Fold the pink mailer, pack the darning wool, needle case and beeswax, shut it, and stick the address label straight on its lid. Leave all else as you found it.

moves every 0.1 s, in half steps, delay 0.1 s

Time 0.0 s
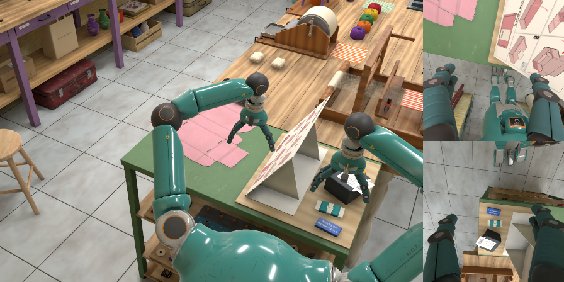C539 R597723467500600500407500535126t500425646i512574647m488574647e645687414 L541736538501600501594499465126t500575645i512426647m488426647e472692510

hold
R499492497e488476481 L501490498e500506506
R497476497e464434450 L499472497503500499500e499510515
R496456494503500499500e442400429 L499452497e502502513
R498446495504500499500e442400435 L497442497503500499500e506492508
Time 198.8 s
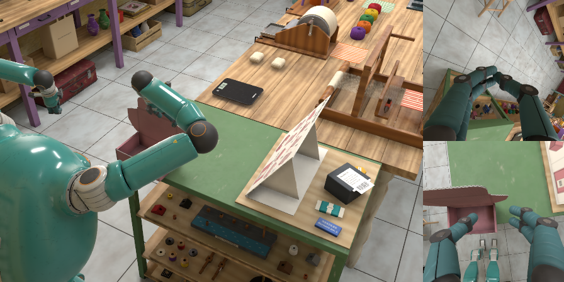C539 R467736570527589538581500442054t500463646i512535647m488535647e498693491 L348764628492588548501452588000t500507645i512498646m488498646e281693593

hold
R500500500502500501500
B500498501
B500495503
B500491507
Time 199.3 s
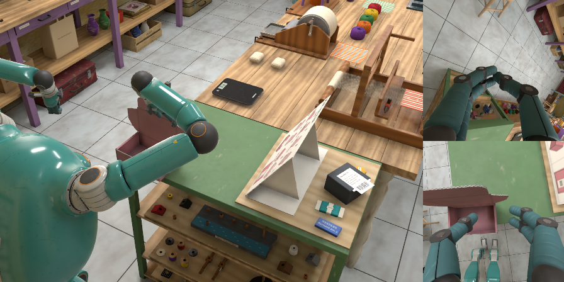C539 R467735570527588538582500442054t500463646i512535647m488535647e499693490 L348764627492588548500452588000t500507645i512498646m488498646e282693592

B501486510
B501482513
B501478515
B501474517
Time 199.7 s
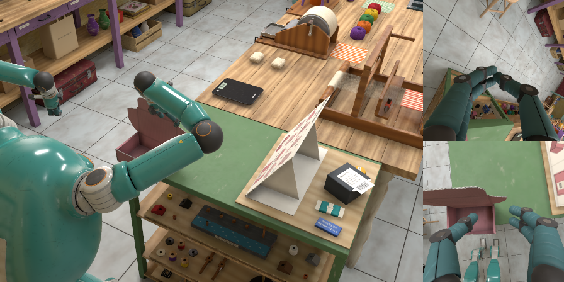C539 R470735570526588539583500445054t500463646i512535647m488535647e505693491 L349764623490588547498452588000t500507645i512498646m488498646e284693585

B502471519
B502469522
B502467524
B502465525
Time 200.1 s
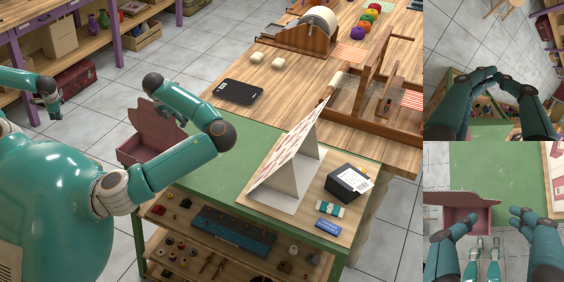C539 R476735569523588541587500450054t500463646i512535647m488535647e516693493 L352764615487588547492452588000t500507645i512498646m488498646e289693573

B502463525
B502462526
B503462527
B503462527
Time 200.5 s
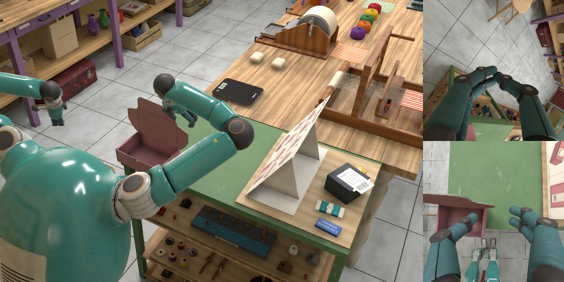C539 R483735569520588542590500457054t500463646i512535647m488535647e529693496 L356764605484588546485452587000t500507645i512498646m488498646e297693558

B502463526
B502463525
B502465524
B502467523
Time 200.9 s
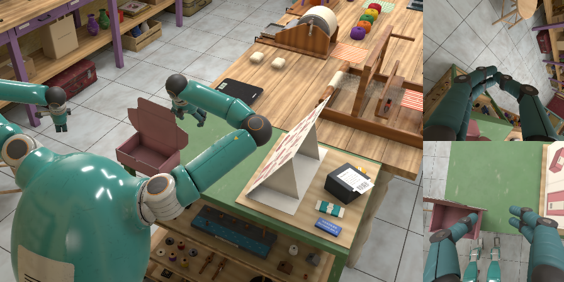C539 R490735569517588544593500464054t500463646i512535647m488535647e542693500 L361764595480588544479452585000t500507645i512498646m488498646e306693544

B502470522
B502472520
B501475517
B501479514
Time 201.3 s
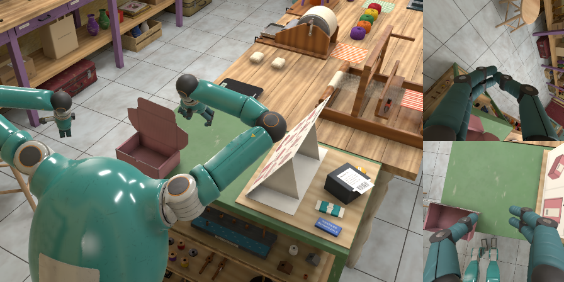C539 R496736570514588545595500470054t500463646i512535647m488535647e551693504 L366764588477588543473452584000t500507645i512498646m488498646e313693533

B501483512
B501487509
B500491506
hold
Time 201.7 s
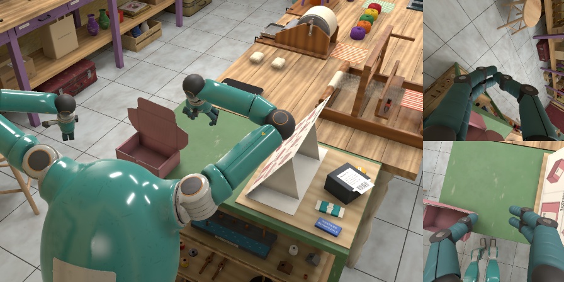C539 R500736570512588545596500473054t500463646i512535647m488535647e556693506 L368764584476588542471452583000t500507645i512498646m488498646e317693529

hold
hold
hold
hold
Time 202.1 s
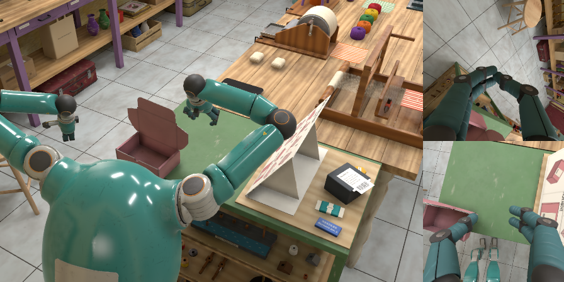C539 R499735570512588545596500473054t500463646i512535647m488535647e556693506 L368764584476588542470452583000t500507645i512498646m488498646e317693528

hold
hold
hold
R532482481500508500500t500495500i500505500m500505500 L500500500499516502500
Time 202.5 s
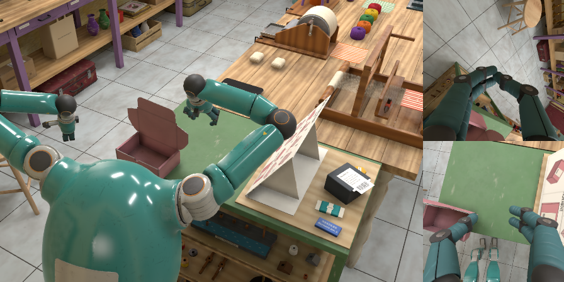C539 R500735570512588545596500473054t500463646i512535647m488535647e556693506 L368764584476588542470452583000t500507645i512498646m488498646e317693528

R564462461503514499500t500493500i500507500m500507500 L500500500500530506500
R577454448503518499500i500507500 L501498498501536509500
R576456450503518499500 L501498498499538508500
R578458453501516498500 L499500502500538506500
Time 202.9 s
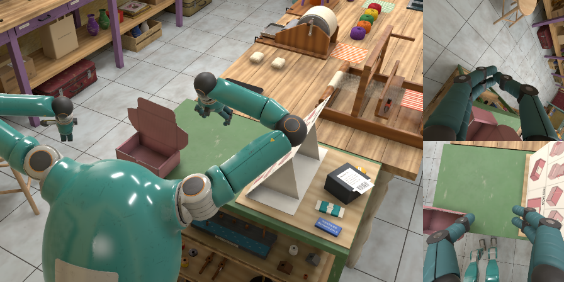C539 R517726559519587545592500461068t500457646i512542647m488542647e563691492 L369764584483586547498452587000t500507645i512498646m488498646e314696524

R579460455501516498500 L499500502500536506500
R581466456500514500500 L502498501500536506500
R585470457500512500500 L502498501499538508500
R590478459501510498500 L500498500501538509500
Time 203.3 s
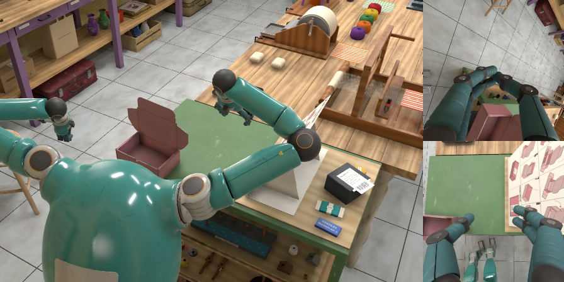C539 R532719551523587544588500453068t500457646i512542647m488542647e569691475 L369764584491586550521452585000t500507645i512498646m488498646e310700518

R591486462501508498500 L499500502502536507500
R593492464 L499500502500536506500
R596496468500502500500 L499498502499538508500
R595498469 L499498502499538508500
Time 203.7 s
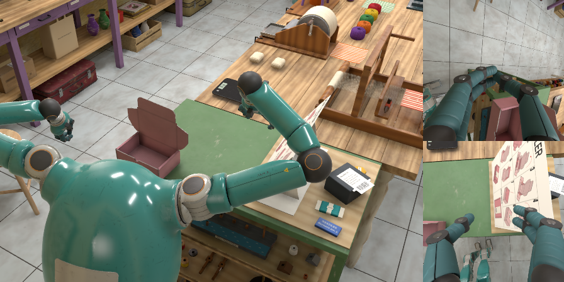C539 R552717542525587543586500450068t500457646i512542647m488542647e572694457 L369763584500586552547454576000t500507645i512498646m488498646e307703513

R595500469 L500500500500536506500e491520478
R596502468 L500500500500536506500
R596502468 L501498503500538506500
R597502470 L499498502499538508500
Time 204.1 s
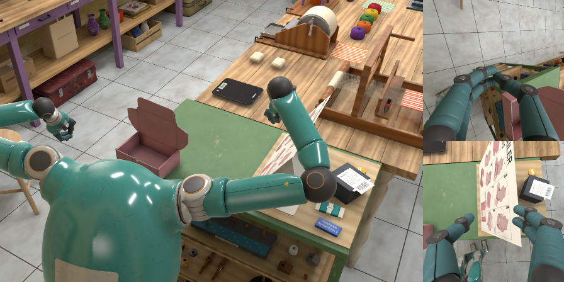C539 R573717535525587543586500450068t500457646i512542647m488542647e571695442 L369763585510586550568457560000t500507645i512498646m488498646e305706508

R595502469e494510462 L499498502499536508500
R595500469 L499500502501536509500
R595500469 L499500502502538507500
R598502468 L499498502500538506500
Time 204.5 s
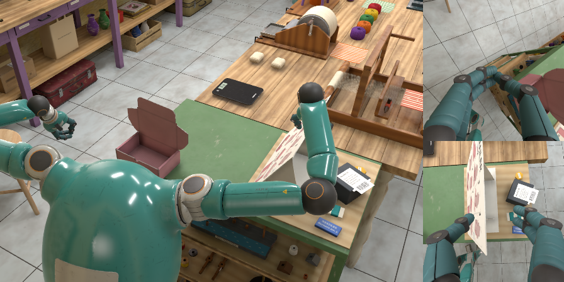C539 R594717528525587543586500450068t500457646i512542647m488542647e569697435 L369763585518587547584462539000t500507645i512498646m488498646e305707506

R595502469 L501498503499536508500
R595502469 L501498503499536508500e499504502
R590502472 L499500502500534506500
R555500481 L499500502501522504500
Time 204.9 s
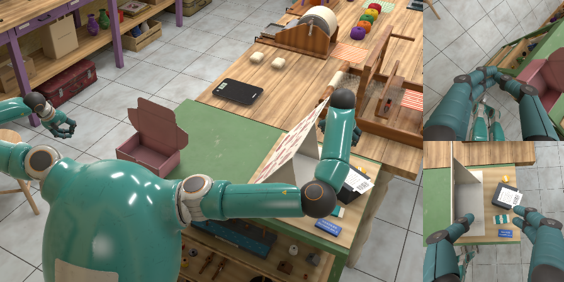C539 R614718521525587543586500450068t500457646i512542647m488542647e569697435 L369763585525588541593467515000t500507645i512498646m488498646e305708506

R520498492
L500500500500502500500
hold
hold
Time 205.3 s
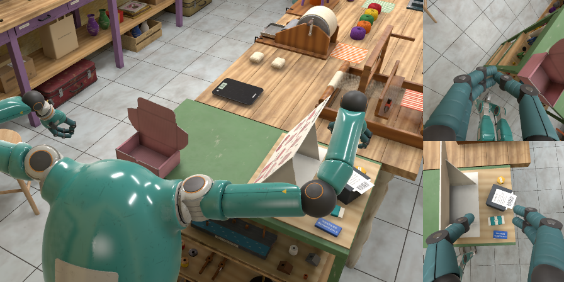C539 R616718520525587543586500449068t500457646i512542647m488542647e569697435 L369763585526588540594468511000t500507645i512498646m488498646e305708506

R497518501499516504500
R496534501497530509500
R494542498496536511500
R494540498498536512500
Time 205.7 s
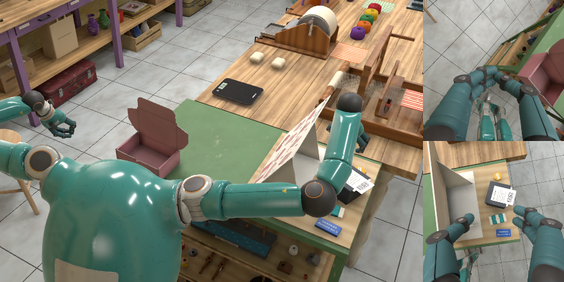C539 R616724520528589537576503435068t500457646i512542647m488542647e569697435 L369763585526588540594468512000t500507645i512498646m488498646e305708506

R494540498498534512500
R494540500496534511500
R496540501496536511500
R496540501496536511500
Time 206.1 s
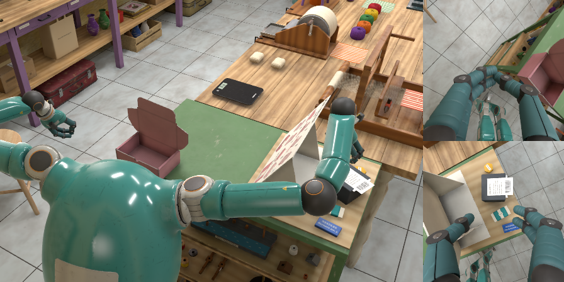C539 R615732520528592527556507417068t500457646i512542647m488542647e570697437 L369763585526588540594468512000t500507645i512498646m488498646e305708506

R496542499496536511500
R494540498496536511500
R494540498496534511500
R496540499496534511500
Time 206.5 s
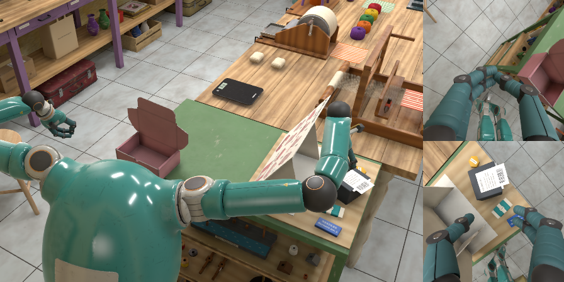C539 R613742519526595517528509404068t500457646i512542647m488542647e571697440 L369763585526588540594468512000t500507645i512498646m488498646e305708506

R496540499496536511500
R496540499496536511500
R496542499496534511500
R496540499496534511500
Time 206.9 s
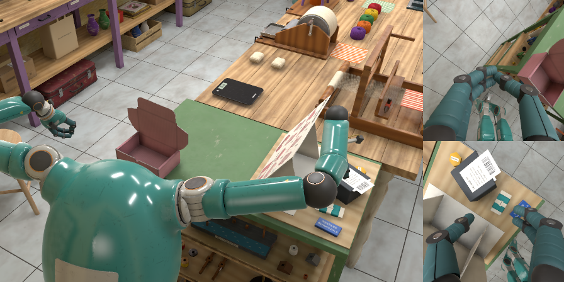C539 R613751518521597508501508400068t500457646i512542647m488542647e572698444 L369763585526588540594468512000t500507645i512498646m488498646e305708506

R496540499496536511500
R496540499496536511500
R496540499496534511500
R496540499496534511500
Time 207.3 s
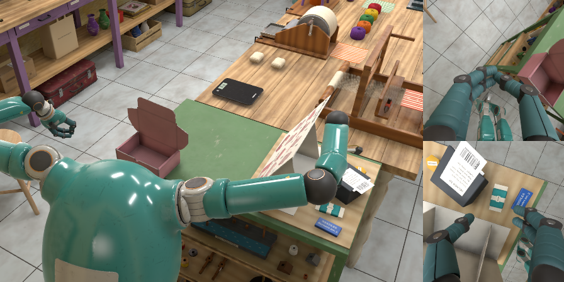C539 R612759518515599501478504403068t500457646i512542647m488542647e573700449 L369763585526588540594468512000t500507645i512498646m488498646e305708506

R496540499497536509500
R497538497497534509500
R498524499498520506500
R500508500
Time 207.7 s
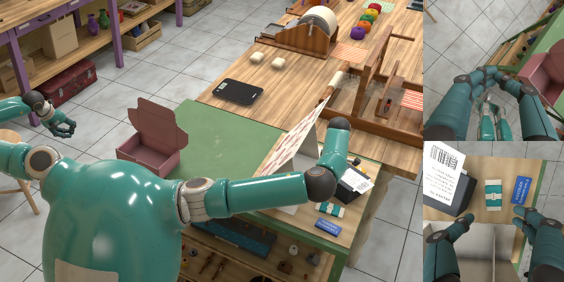C539 R611766518508600496457500410068t500457646i512542647m488542647e574702452 L369763585526588540594468512000t500507645i512498646m488498646e305708506

hold
R500498500500500500500
R500506500
R499536502
R499570504
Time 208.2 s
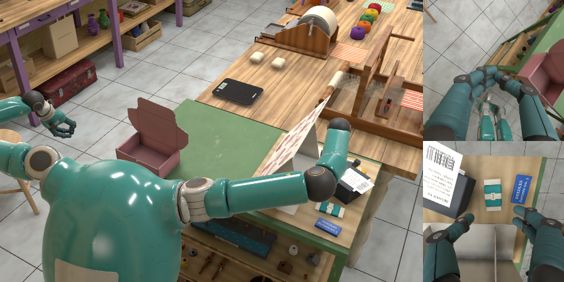C539 R611767518508600497456500410068t500457646i512542647m488542647e574702453 L369763585526588540594468512000t500507645i512498646m488498646e305708506

R498584506
R498580506 L500500500
R497566501500500500500
R498556499
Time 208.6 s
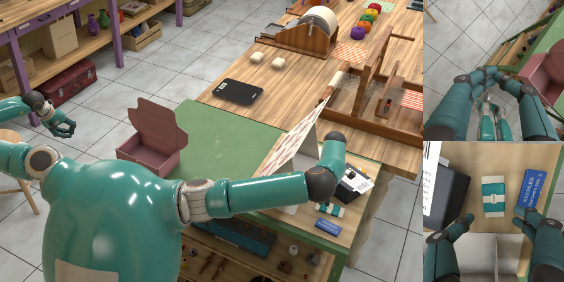C539 R610784519508600496457500410068t500457646i512542647m488542647e575706456 L369763585526588540594468512000t500507645i512498646m488498646e305708506

R500550500
R500546500
R500526500
R500508500
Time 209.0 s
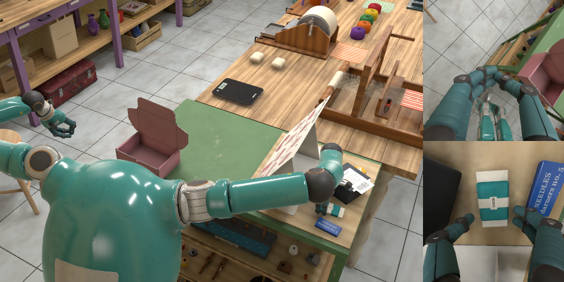C539 R610794518508600496456500410068t500457646i512542647m488542646e576709458 L369763585526588540594468512000t500507645i512498646m488498646e305708506

hold
Rm500501501
Rt500504500i500496500m500496501
Rt500505500i500495500m500495501
hold
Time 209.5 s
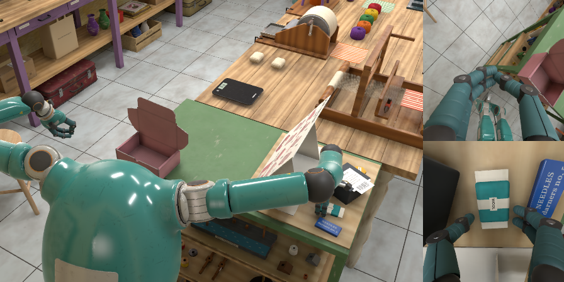C539 R610794518507600496456499410064t500459646i512540647m488541646e576709458 L369763585526588540594468512000t500507645i512498646m488498646e305708506

Rt500505500i500495500
Rt500505500i500495500m500495500
Rt500505500i500495500
Rt500505500i500495500m500499500
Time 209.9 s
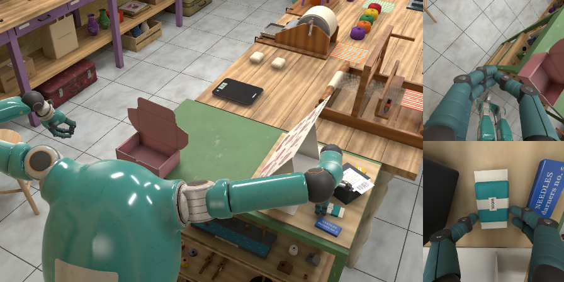C539 R610794518507600495456499410056t500464646i512535647m488541646e576709458 L369763585526588540594468512000t500507645i512498646m488498646e305708506

Rt500505500i500495500
Rt500503499i500498499m500497500
Rt500507498i500494499m500492500
Rt500512497i500491498m500488499
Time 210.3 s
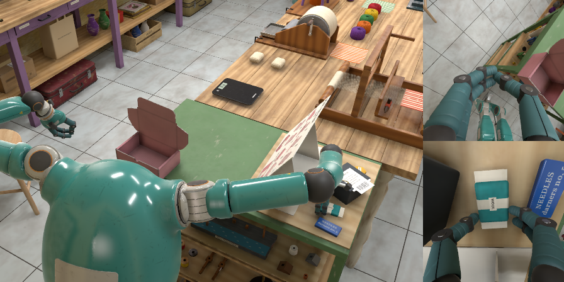C539 R610794518508600496457499410054t500467645i512534647m488541646e576709458 L369763585526588540594468512000t500507645i512498646m488498646e305708506

Rt500512497i500489498m500487499
Rt500512498i500487498m500488500
Rt500512497i500485497
Ri500485497
Rt500511497i500485497
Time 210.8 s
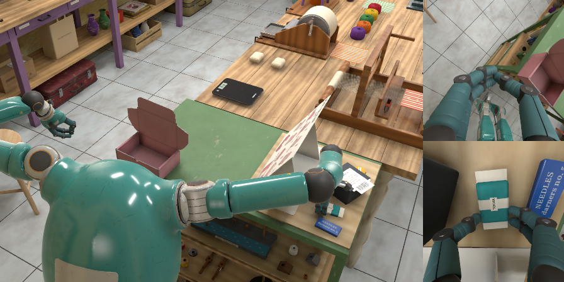C539 R610794518507600496457499410046t500471645i512533646m488535646e576709458 L369763585526588540594467512000t500507645i512498646m488498646e305708506

Ri500485497m500492499
hold
hold
hold
R502458501t500511498i500486497
